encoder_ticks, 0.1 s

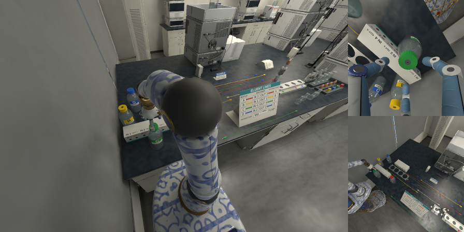R joints -52 9 -40 116 6 49 -99, 452 93 268, 14 0 -99, -31 95 -5, 81, tips 0 -49 147, 42 24 147, -42 24 146. Torso joints 576. Base. Camera 13 124 798, 62 -23 -75, -35 -94 0
1459,2156,1588,3370,2112,2605,916,81,0,-49,147,42,24,147,-42,24,146,576,0,0,2048

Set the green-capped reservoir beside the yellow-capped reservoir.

1468,2173,1597,3386,2129,2575,900,82,0,-49,147,42,24,147,-42,24,146,576,0,0,2048
